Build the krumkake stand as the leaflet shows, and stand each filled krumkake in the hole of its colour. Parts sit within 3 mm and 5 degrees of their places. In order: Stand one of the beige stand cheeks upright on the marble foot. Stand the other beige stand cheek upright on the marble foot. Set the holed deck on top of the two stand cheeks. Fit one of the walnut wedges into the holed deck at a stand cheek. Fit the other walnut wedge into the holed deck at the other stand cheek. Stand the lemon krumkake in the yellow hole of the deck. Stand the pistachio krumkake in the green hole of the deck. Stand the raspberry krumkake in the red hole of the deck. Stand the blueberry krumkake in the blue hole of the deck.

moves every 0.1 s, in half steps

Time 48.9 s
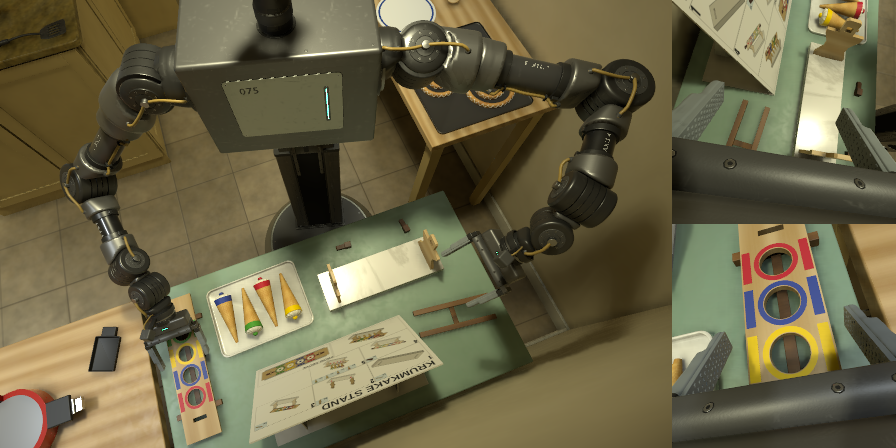C568 R392780263527564428406500466110e341716366 L560718302433571476466500594110e630660377

R507536480
R505524486
R502516491
hold
hold
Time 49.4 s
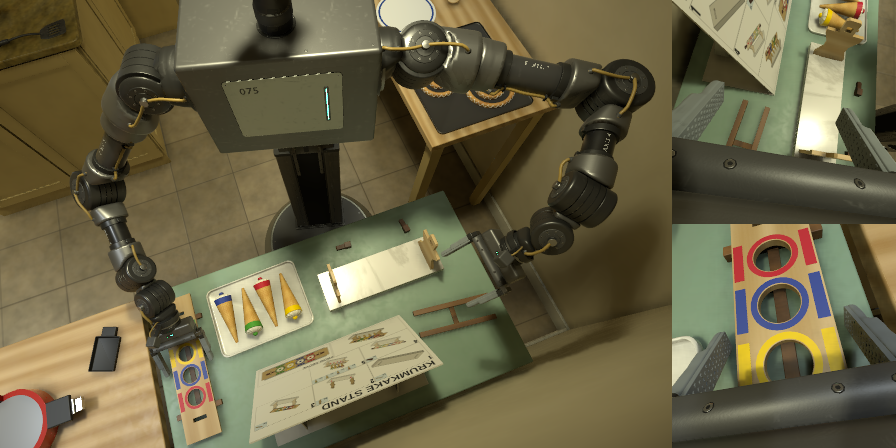C568 R393785260526564428406500466110e346720363 L560718302433571476466500594110e630660377

hold
R500500500502500500460
R500500500502500500460
R500500500500500500460
hold
R500500502500500500460
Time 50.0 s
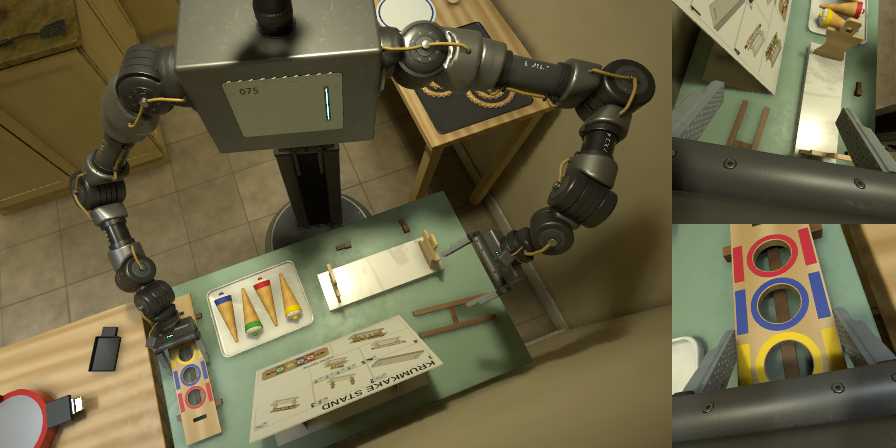C568 R393785260526564428406500466089e346720363 L560718302433571476466500594110e630660377

R500500500500500500490
R500500500500500500490
R500500500500500500490
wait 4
R500490500
R501478504
R503456514500492500500
R509438527500484500500
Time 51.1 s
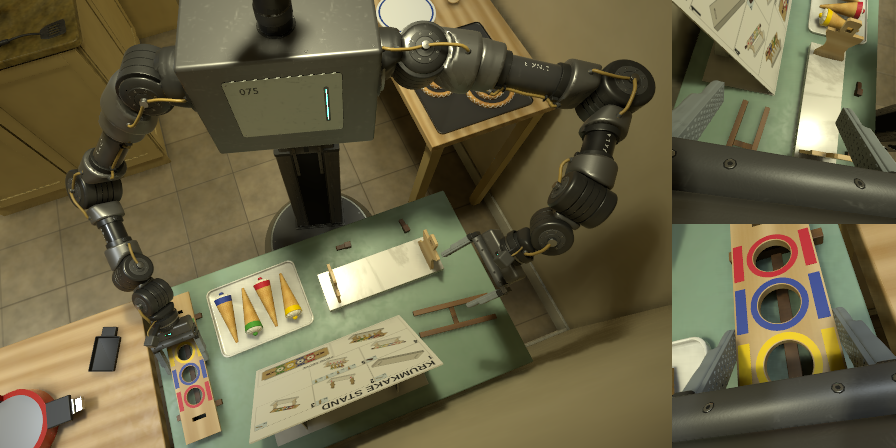C568 R394781261528564429407500464089e343717364 L560718302433571476466500594110e630660377

R512420540500474500500e448448513
R518410555500466500500e442434514
R519408563500462500500e436422509
R522408567500460500500
R530414565500460500500
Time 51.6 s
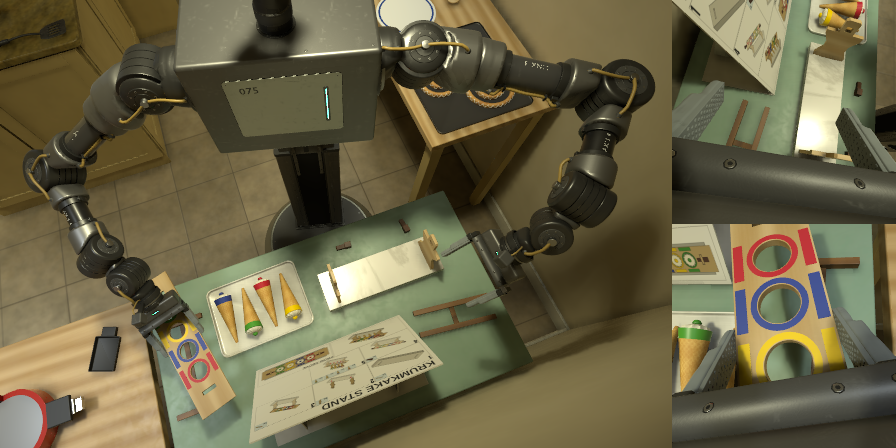C568 R398759275546565439421500439089e329700366 L560718302433571476466500594110e630660377

R542420562500462500500
R561438557500466500500
R581452554500468500500
R595462551500470500500
R601466550500472500500
